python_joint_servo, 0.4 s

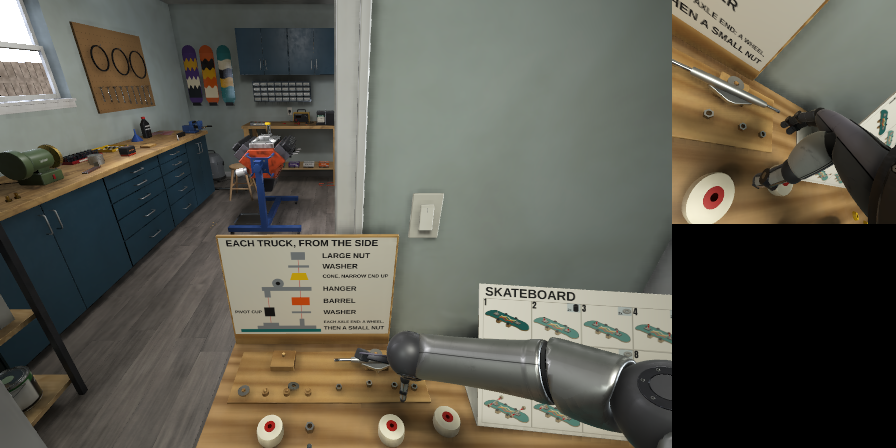R joints 112 33 48 94 -114 -61 102, 583 -159 99, -1 0 -100, 85 -53 -1, 72, tips 12 -3 105, 20 82 105, 5 82 105, -9 33 56. Torso joints 788. Base. Head 0 25. Camera 143 -2 674, 90 0 -43, 0 -100 0
arm.servo_j([1.950, 0.581, 0.830, 1.646, -1.989, -1.073, 1.789])
arm.gripper.move(0.072)
arm.move_thumb(0.012, -0.003, 0.105)
arm.move_index(0.020, 0.082, 0.105)
arm.move_middle(0.005, 0.082, 0.105)
arm.move_ring(-0.009, 0.033, 0.056)
torso.move(0.788)
base.move(0.000, 0.000, 0.000)
head.move(-0.001, 0.442)

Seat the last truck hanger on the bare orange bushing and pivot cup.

arm.servo_j([1.690, 0.364, 0.954, 1.032, -1.721, -0.680, 0.972])
arm.move_index(0.020, 0.083, 0.105)
